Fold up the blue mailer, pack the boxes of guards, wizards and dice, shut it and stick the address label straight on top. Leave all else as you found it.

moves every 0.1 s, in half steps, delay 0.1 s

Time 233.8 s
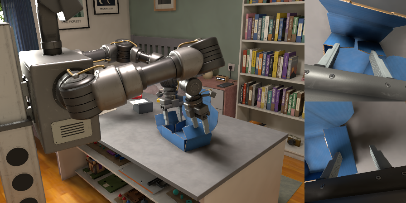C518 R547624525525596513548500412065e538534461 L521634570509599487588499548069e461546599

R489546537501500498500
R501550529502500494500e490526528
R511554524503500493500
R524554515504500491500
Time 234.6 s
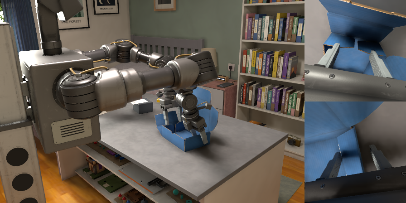C518 R549641533532593518549500413066e536547469 L521634570509599486588499548069e461546599

hold
hold
R506504501
hold
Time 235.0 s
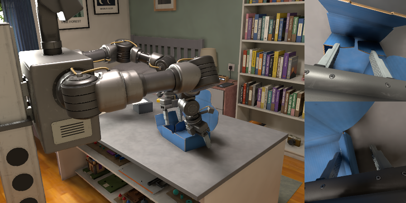C518 R553644532535591520549501413066e537549467 L521634570509599486588499548069e461546599

R508506506500502496460
R512506514505502489460
R511508515505500487460
R506510511503500493460
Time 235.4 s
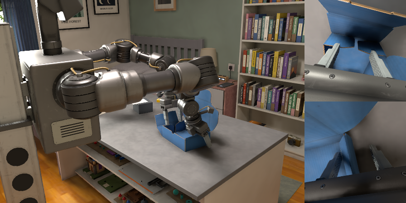C518 R553644533538590521548500412064e537550468 L521634570509599486588499548069e461546599

R507508505501500498460
R506506501498502499465
R507504499498502499500
hold
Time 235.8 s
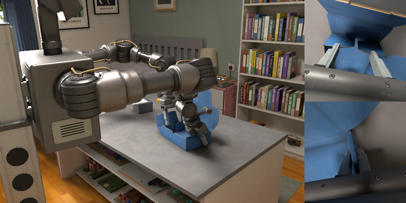C518 R554645535541588523549500413009e536551469 L522634570509599486587499548069e461546599

R502500505502500501500
R502500505507498503500
R502500505510496507500
R502496505512496507500 L497530503
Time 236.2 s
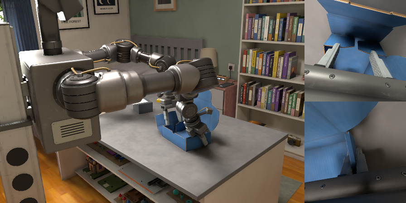C518 R554646535540588524550501413008e537551468 L522634570509599486588499548069e461546599

R502496505509498504500
R502496505502502501500 L497530503
R502496505498504499500
R500498504498504499500 L497530501
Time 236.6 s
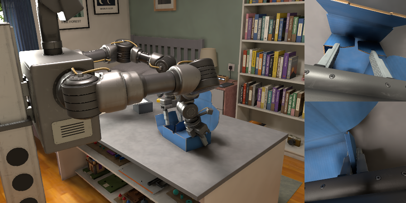C518 R554646535540588524550500413008e537551468 L522634570509599486588499548069e461546600

R500502504502504501500
hold
hold
R501500503508504491507
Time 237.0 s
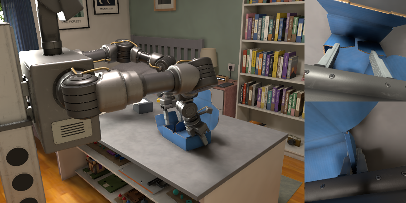C518 R554645535541588522550499413007e536551469 L522634570509599487588499548069e461546599

R501500503513504479500
R503506503514502478500
R502512505511500485507
R502516505509500484500
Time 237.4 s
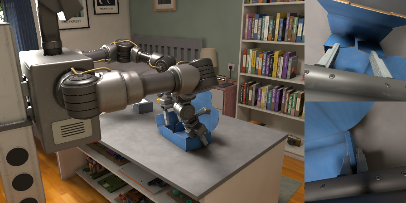C518 R554645534546585525549500413008e537551468 L522634570509599486588499548069e461546599

R502518505509500484500
R500522504509500484500
R500524504509500484500
hold
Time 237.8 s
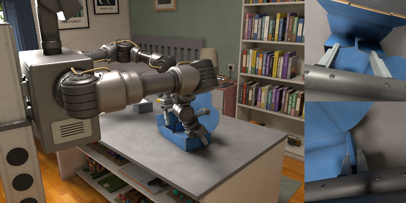C518 R554645534549583527549500413008e537552468 L522634570509599486588499548069e462546599

hold
hold
R498524504505500487500
hold
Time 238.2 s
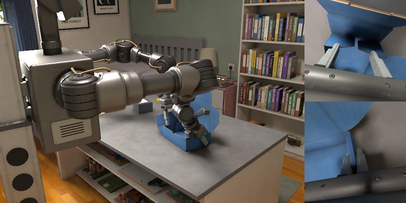C518 R554645535549582528548500412008e537552468 L522634570509599486588499548069e462546599

hold
hold
R498536504
R498546504e495532511
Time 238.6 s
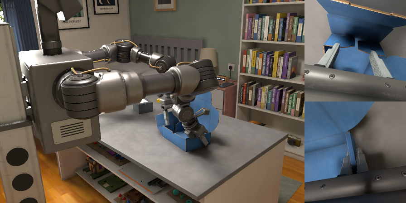C518 R554645535550582528548500412008e537552468 L522634570509599486588499548069e462546599

R498550504e495532513
hold
hold
hold
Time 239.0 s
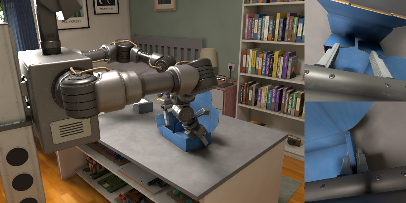C518 R554645535550582528548500412009e536552468 L522634570509599486588499548069e462546599

hold
hold
hold
R498528504503500493490 L496496505504506502496
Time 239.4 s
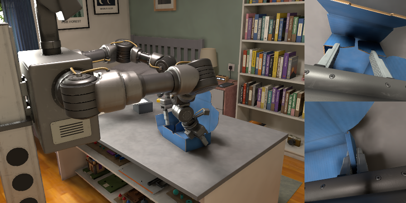C518 R554645535550582528548500412009e536552468 L522634570509599486588499548069e462546599

R498512504502500496500 L494468508506516501500e496456498
R501508503502502496500 L495456513512532497500e494446499
R501508503502502496500 L489460515518546494500
L486474518520554493500
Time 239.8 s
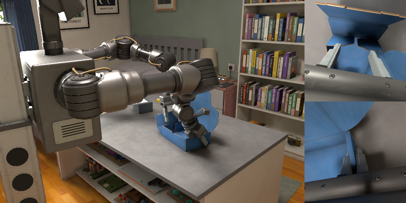C518 R554645535549583527549500413008e537551468 L521629571508599489592497538065e461540599

L487484521521556492500
L490486519521556492500
L490484519520554493500
L487484521520554493500
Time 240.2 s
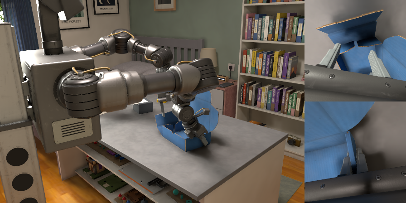C518 R554645535549583527549500413008e536551469 L518624575511599500599489500065e459533600

L485486524520556493500
L486488529520556493500e478466510
L483490534519554495500e474470515
L477490549519554497500
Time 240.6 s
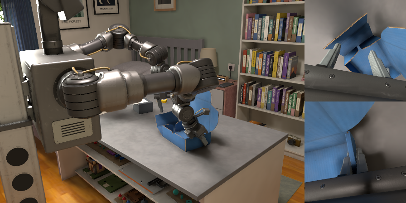C518 R554645535549583527548500412008e536551468 L515621579518598509591487461065e455527601

L470494565517556501500
L465498583516558503500
L462506590516556504500e434510559
L463530586512546503500e441534557
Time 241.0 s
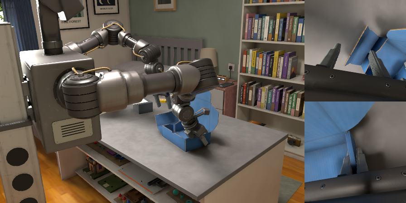C518 R554645535549583527548500412008e536551468 L510619591523597513569493428065e447523608

L467560573510534502500e454562552
L477582549506520502500e476572536
L491586522
L507556488
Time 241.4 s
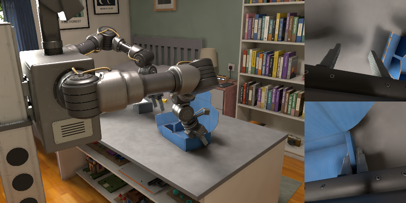C518 R554645535549583527548500412008e536551469 L503629606524596513549500413065e437533618

L519514465
L524480458501500498500
L520464463
L519460467
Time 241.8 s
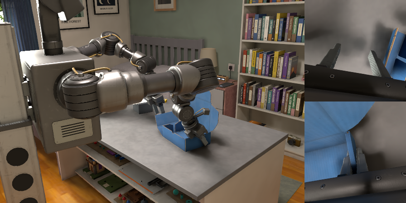C518 R554645535549583527548500412008e536551469 L506634601524596513548500412065e442537616

L519462465
L523468462
L524472458
L525478456
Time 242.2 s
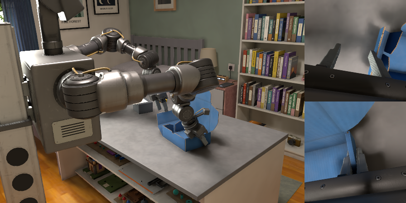C518 R554645535549583527548500412008e536551469 L509627594525596514548500412065e445533612

L526482455
L527488453e535486465
L527494451
L528504449
